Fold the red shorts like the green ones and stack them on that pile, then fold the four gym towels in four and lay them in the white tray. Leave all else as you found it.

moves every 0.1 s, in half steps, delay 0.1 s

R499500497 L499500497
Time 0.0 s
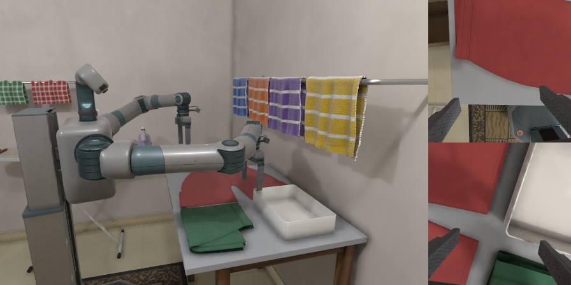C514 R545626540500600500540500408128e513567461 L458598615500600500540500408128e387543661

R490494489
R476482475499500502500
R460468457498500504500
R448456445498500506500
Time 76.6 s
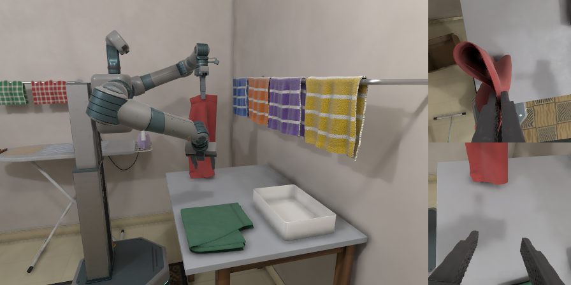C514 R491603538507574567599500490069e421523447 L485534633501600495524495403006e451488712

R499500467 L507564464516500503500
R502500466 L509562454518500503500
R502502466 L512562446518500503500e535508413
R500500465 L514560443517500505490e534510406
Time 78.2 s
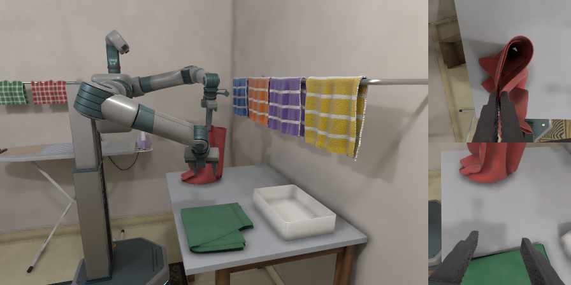C514 R492603516507574567599500490069e414519445 L493571602493596526524527407005e465499663

hold
hold
hold
hold
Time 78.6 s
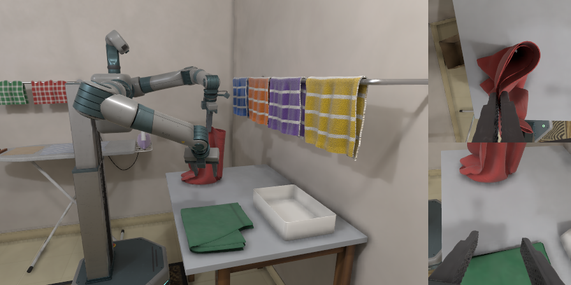C514 R492603515507574567599500490069e414519445 L493573600493596527524528407005e465500661

hold
hold
hold
hold
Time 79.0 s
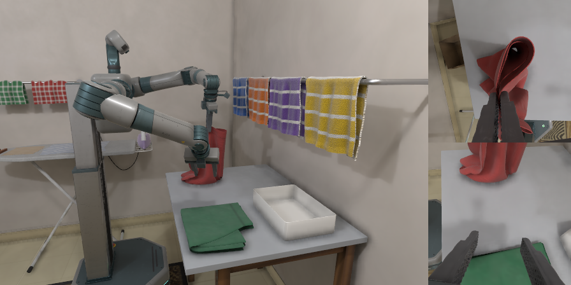C514 R492603515507574567599500490069e414519445 L494573600493596527524528407005e465500661

hold
hold
hold
hold
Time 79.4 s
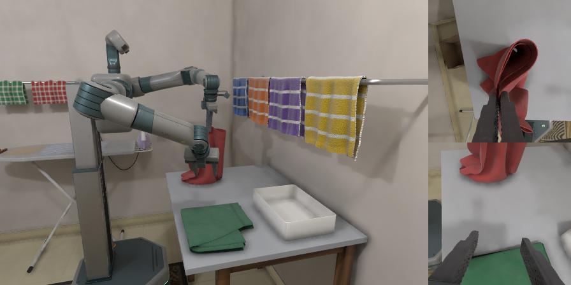C514 R492603515507574567599500490069e414519445 L493573600493596527524528407005e465500661

hold
hold
hold
hold
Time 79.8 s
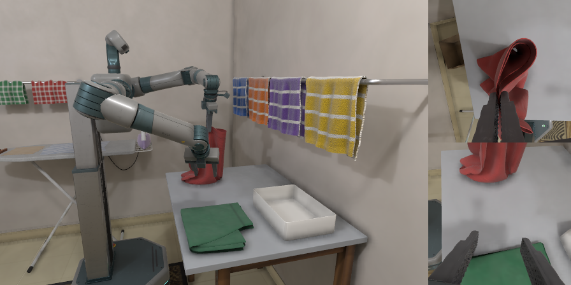C514 R492603515507574567599500490069e414519445 L494573600493596527524528407005e465500661

hold
hold
hold
hold
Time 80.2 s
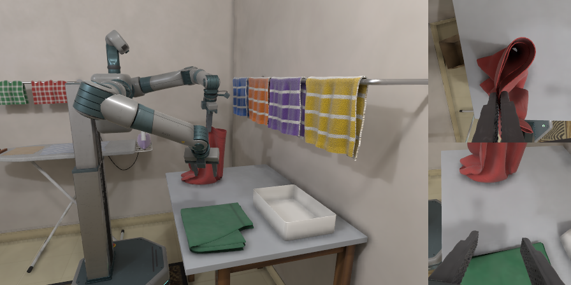C514 R492603515507574567599500490069e414519445 L494573600493596527524528407005e465500661

hold
hold
hold
hold
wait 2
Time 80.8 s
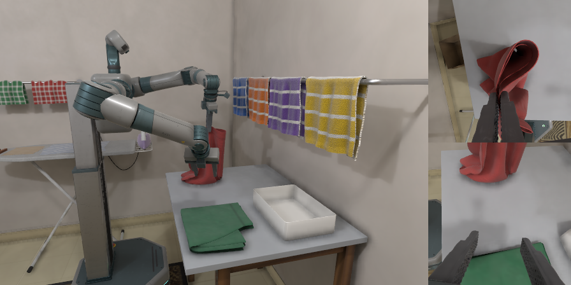C514 R492603515507574567599500490069e414519445 L494573600493596527524528407005e465500661

hold
hold
hold
L494490513
L492478523496498498500
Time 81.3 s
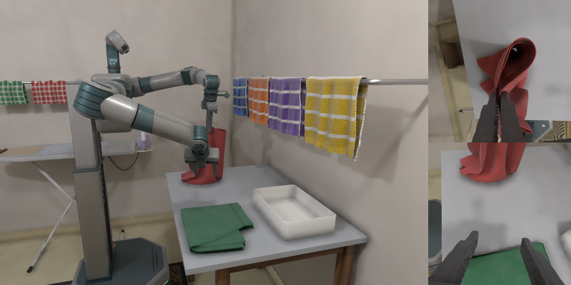C514 R492603515507574567599500490069e414519445 L493573600493596527524528407005e465500661

L489466535494496498500
L486458542493496497500
L484452548492496499500
L483448549490496498500
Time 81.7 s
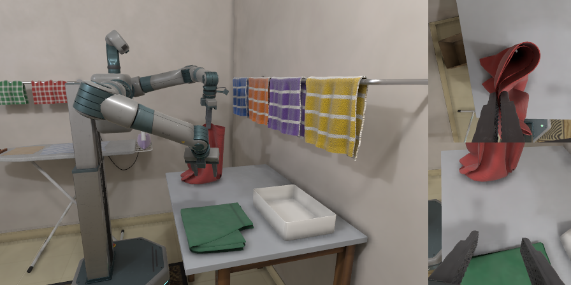C514 R492603515507574567599500490069e414519445 L493568605494597524525525406005e464497668

L483446554490494498500
L483442556490494498500e477462573
L482440562490492498500
L479436563488492497500
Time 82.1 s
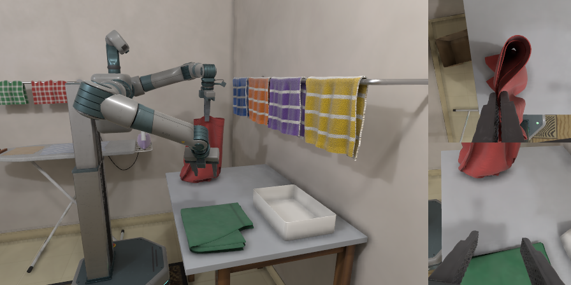C514 R492603515507574567599500490069e414519445 L491560612495598519528519406005e462492681

L479436565489490495500
L480436567491488496500
L479438569493486497500
L479436569493482497500
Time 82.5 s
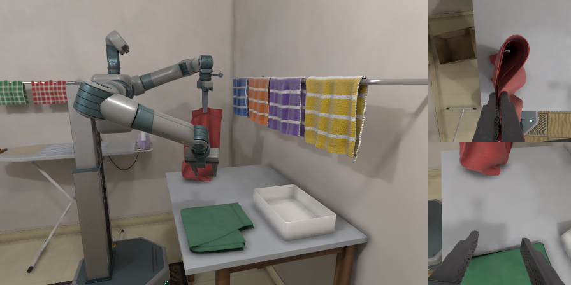C514 R492603515507574567599500490069e413519445 L488548624497599511534511407005e456487695

L477438569494478498500
L477438569494478498500
L480440567494478498500e455466559
L480442567494480498500
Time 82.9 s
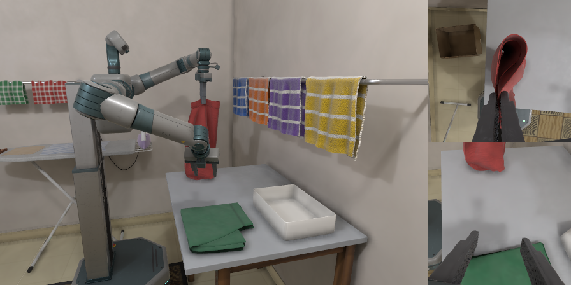C514 R492603515507574567599500490069e413519445 L485538636497600507544507411005e450482708

L479446565497480497500
L480450561497480497500
L483454556497482497500
L482458551496484498500
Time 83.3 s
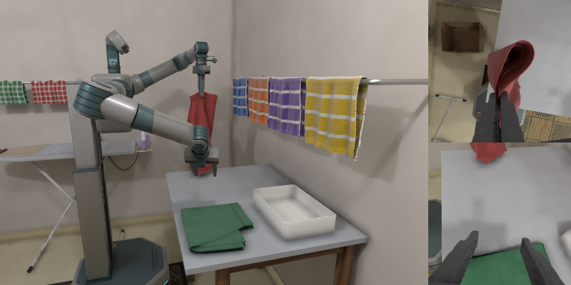C514 R492603515507574567599500490069e414519445 L482528647499600504555504416005e442477718

L485464546496486498500
L485468539496488498500
L489478526
hold
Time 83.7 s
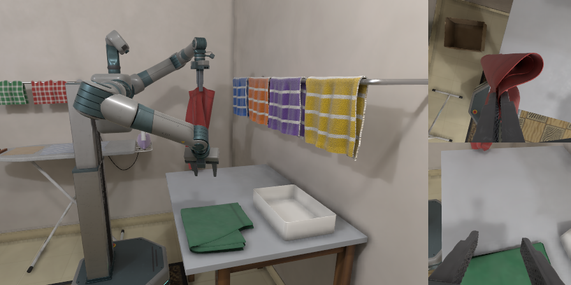C514 R492603515507574567599500490069e414519445 L480522655500600501562501421005e436475724

L496498505500498500500
hold
hold
hold
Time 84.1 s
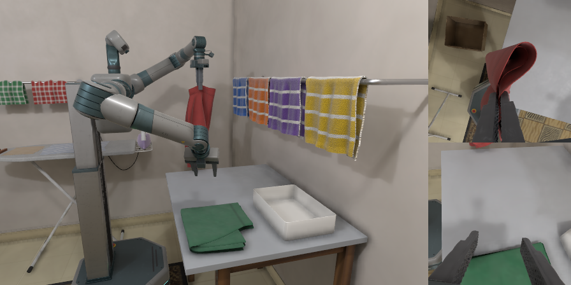C514 R492603515507574567599500490069e414519445 L480520656500600501563501422005e435475725

B499499500
B497493500
B493484500
B489474500
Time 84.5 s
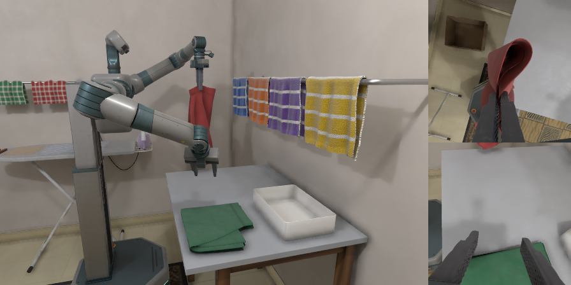C514 R492602515507574566599500490069e413519444 L479520656500600501563501422005e435475724

B484465500
B481457500
B478450500
B476445500
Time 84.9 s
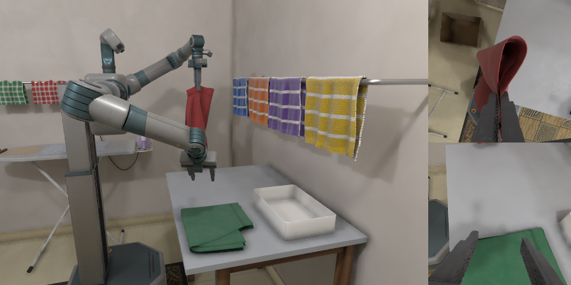C514 R489603499507575566599500490069e411519429 L477520640500600501563501422005e433475709

B474441501
B473439501
B473439500
B473440500
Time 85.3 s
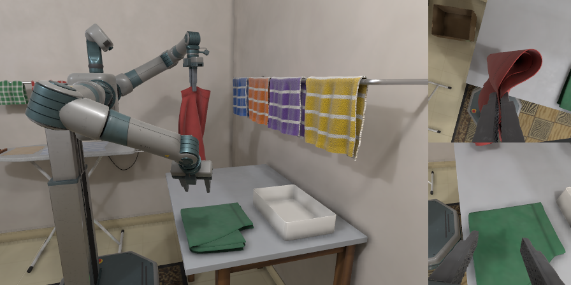C514 R486603476507574567599500490069e407519402 L473520617500600501563501422005e428475682

B474441500
B475445500
B478450500
B481457500
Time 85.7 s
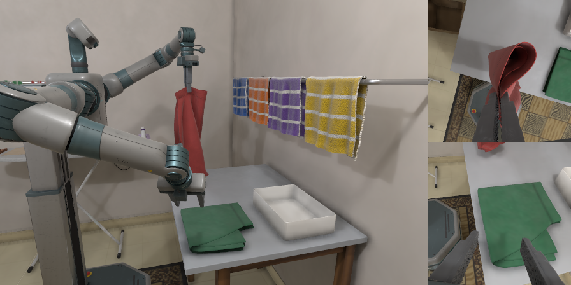C514 R481603448507574567599500490069e402519375 L468520589500600501563501423005e424475655

B484464500
L499500508498500499500 B488473500
L497500507 B492483500
B496492500
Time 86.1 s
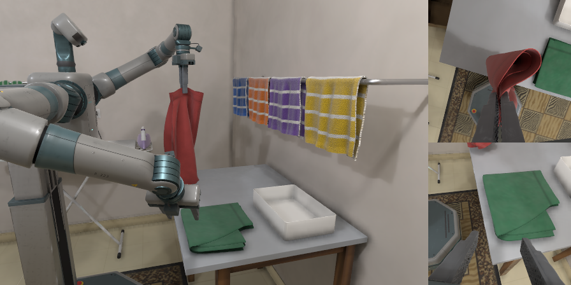C514 R478603427507574567599500490069e400519357 L465520568500600501563501423005e421475638

hold
hold
hold
hold
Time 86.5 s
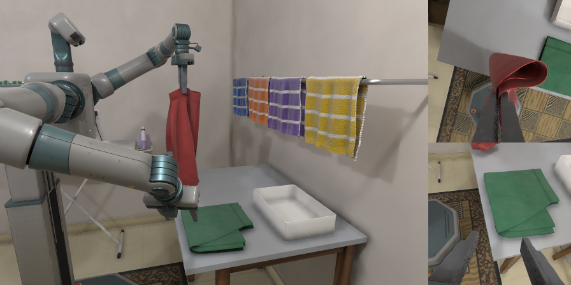C514 R478602426507574567599500490069e399519355 L465520567500600500563500422005e420475636

hold
hold
hold
hold
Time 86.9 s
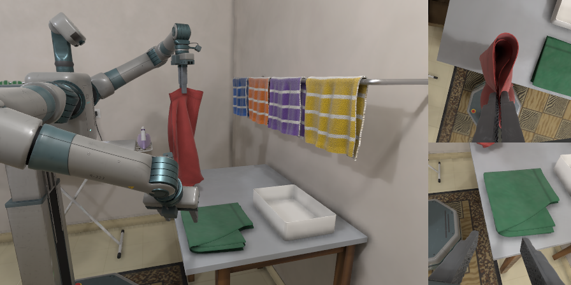C514 R478603425507574567599500490069e399519355 L465520566500600501563501422005e420475636

hold
hold
hold
hold
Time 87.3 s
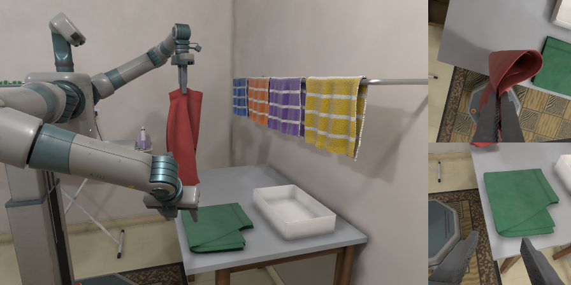C514 R478603425507574567599500490069e399519355 L465520567500600500563500422005e420475636

L490500513500494500500e492492503
L483500523500488500500e477482512
L476500535499482502500e466472518
L472498540501478503500e463474521
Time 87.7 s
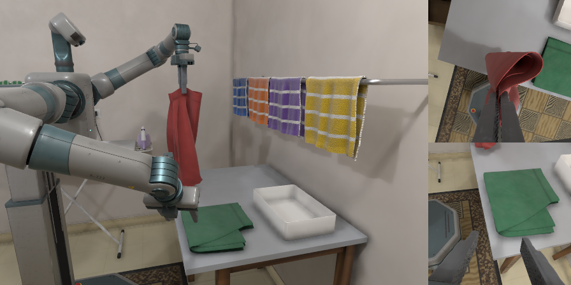C514 R478603425507574567599500490069e399519355 L464520568500600501565501424005e419474637

L468500543501474503500
L466500544501472503500
L463502545501470503500
L461502546503470503500
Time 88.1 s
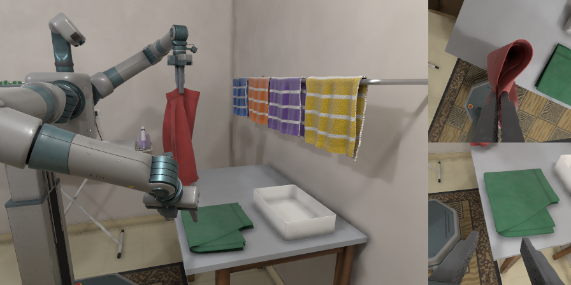C514 R478603425507574567599500490069e399519355 L460520574498600501574502432005e412471642

L458502547503468503500
L457502545503466503500
L455502544503464503500
L454502541503464503500
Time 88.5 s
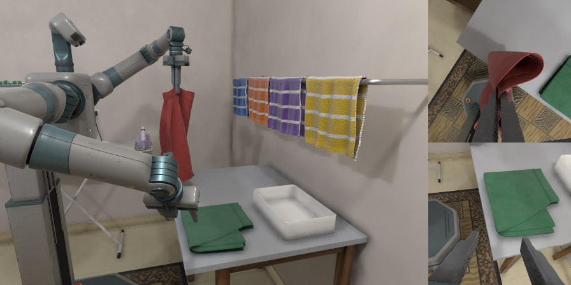C514 R478603425507574567599500490069e399519355 L453521582496600502586504449005e406471648

L454504541503464503500
L453504539500464504500
L453506534499464506500
L452506531499464506500
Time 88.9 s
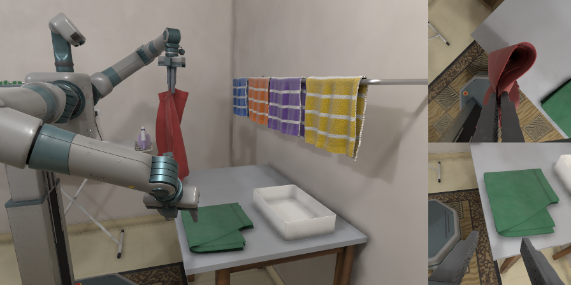C514 R478603425507574567599500490069e399519355 L446521589494600502595506469005e398471653

L451508527501464507500
L450510524501464507500
L449512522501466507500e463498519
L451514518499468506500e462498518
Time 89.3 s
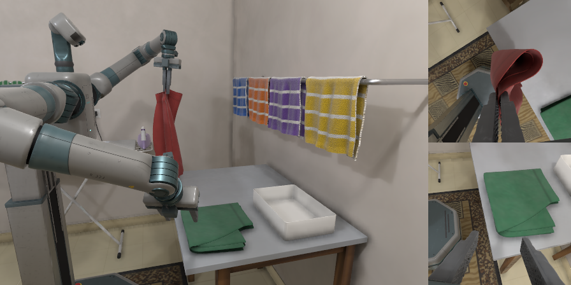C514 R478603425507574567599500490069e399519355 L439523594490599500599510489005e392472658

L452514516499470506500
L453516513499470506500
L457514510499472506500
L460514507499474506500
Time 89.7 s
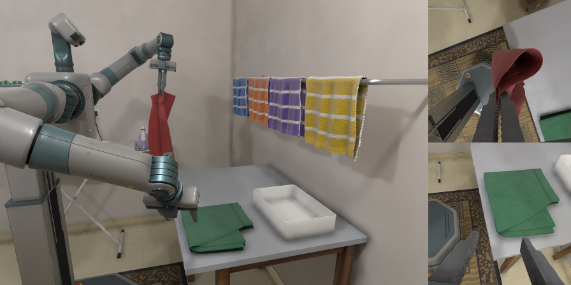C514 R478603425507574567599500490069e399519355 L431525597486599498599514508005e385473662

L465512507500478504500e475496509
L468510504500482504500e475492507
L477506503499488502500e481490503
hold
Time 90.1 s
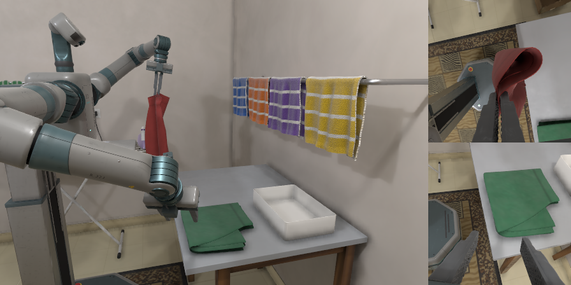C514 R478603425507574567599500490069e399519355 L425527598484599496596517521005e381473664

L495502502
hold
hold
hold
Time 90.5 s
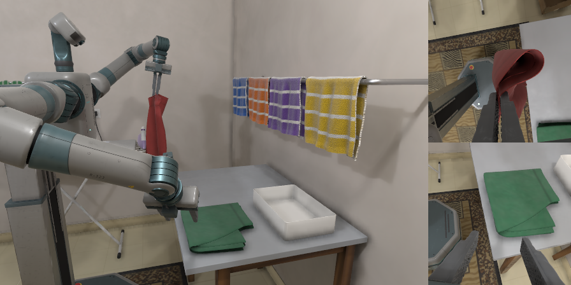C514 R478603425507574567599500490069e399519355 L424528598483599496596517524005e379472664

hold
hold
R493500510 L495514502
R489500519498500499500 L495528502499498502500
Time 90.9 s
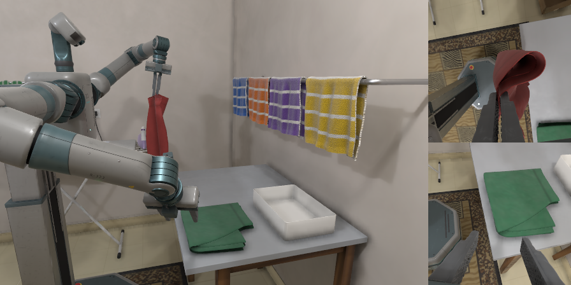C514 R478603425507574567599500490069e399519355 L424528598483599496596517524005e379472664

R486498529 L493542501
R484498532 L493548501
R483498534497500501500 L493552501499500502500
R481498535 L493556501
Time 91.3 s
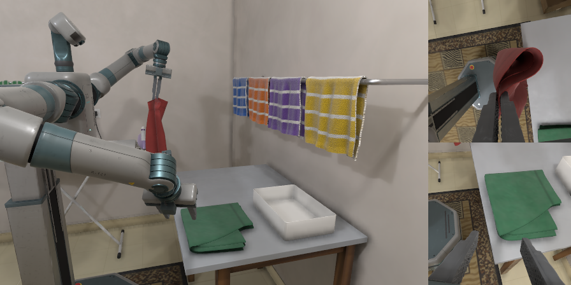C514 R476602429507575566599500490069e399518355 L423533598482598495595518524005e380475665

R480498537496500500500 L492560499499500502500
R481498540 L493562501499500502500
R479498543 L493566501
R478498545497500501500 L493568501499500502500
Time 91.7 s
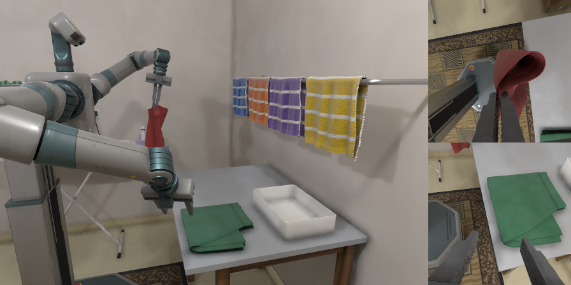C514 R473602435507576564599500490069e399518355 L423543597481598495595519524005e382480667

R478498547496500500500 L494572499498500504500e514524504
R478498547 L494574499
R477498549496500498500 L496578500
R477498549497500501500 L494578499499498502500
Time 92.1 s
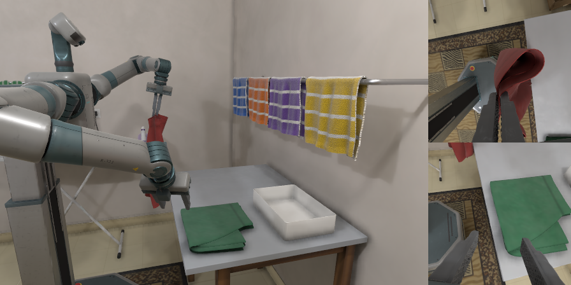C514 R470602443506578563599500490069e401519355 L422555597479598495595521523005e384485668

R476498551496500500500 L496582500
R477498553 L495584502500500504500
R476496555496500500500 L496586500
R477496553 L496586500498500504500
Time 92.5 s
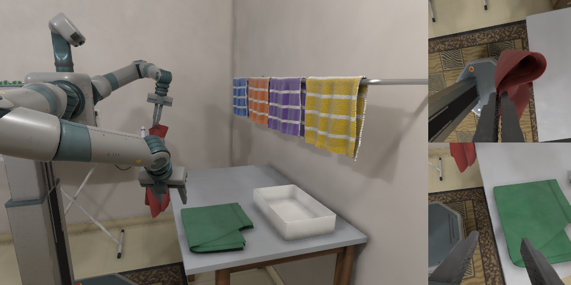C514 R467601452506579561599500490069e403521356 L422569597478597494594523524005e387491669

R477498553496500500500 L496588500498500504500e521538502
R476498555 L497590501498498504500e525542498
R476498557496500500500 L497594501498500506500e528542497
R476498557496500500500 L497596501498500506500
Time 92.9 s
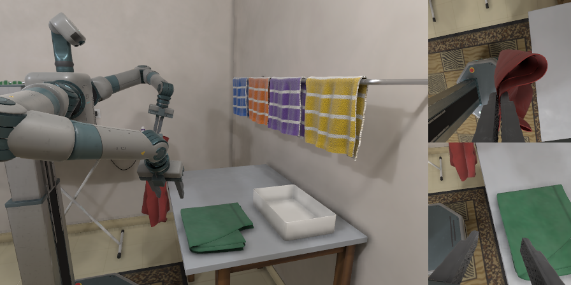C514 R463601461506581559599500489069e408523357 L421584597475597494594526524005e392499669

R476498555496500500500 L499596502498500506500
R476498555496498500500 L499598502498500506500
R478498556494498499500 L499598502499500506500
R480498557492498499500 L500598500499500506500
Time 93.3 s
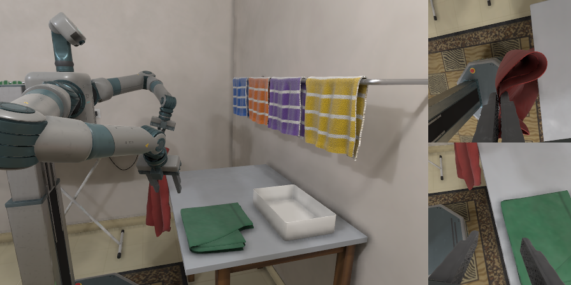C514 R460600470506582557599500490069e414527360 L422601597471596493593530523005e396508669

R484498556491498501500 L502596501499500506500e532548486
R486498557493496501500 L504592502498500506500e528548486
R488498558493496501500e572530544 L506588502498498506500e525546487
R490498559494496499500 L507586503498498506500e524550484
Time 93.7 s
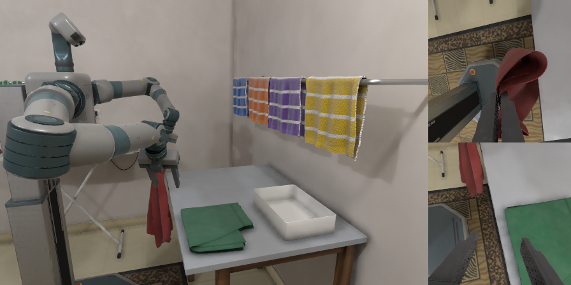C514 R457600480505585553600500491069e425534365 L422617598467594492591534523005e402517666

R492498560492498499500 L507582503496500509500e528548481
R494500560491498501500 L507578503496500514500
R496500559491498501500 L517574505494500524500
R499500558493498501500 L529568508491500531500
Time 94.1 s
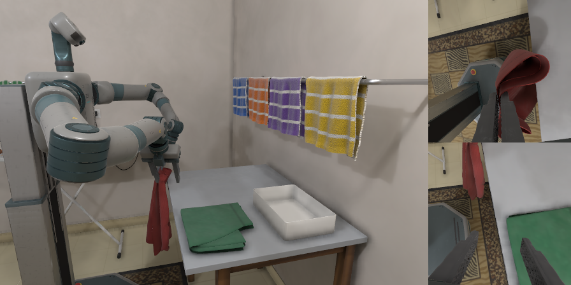C514 R457599490504587549600499493069e437539374 L424631598462592491589539523005e406526663

R502498557494498499500 L543558512491500537500
R503498558494498499500 L551546513489500536500
R503498558494496499500 L557532514491500531500
R504498556494496499500 L563522516492500523500
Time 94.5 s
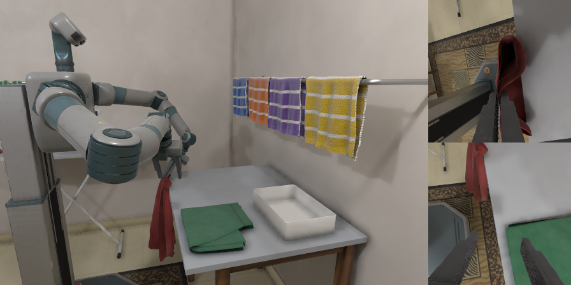C514 R457599500503589545600499494069e449543385 L430642600444582486579558520005e416538654

R505498554494498499500 L566514518495500517500
R504498552493498501500 L568508518496500514500
R507500551493498501500 L570504519498500510500
R509498550494498499500 L570504519
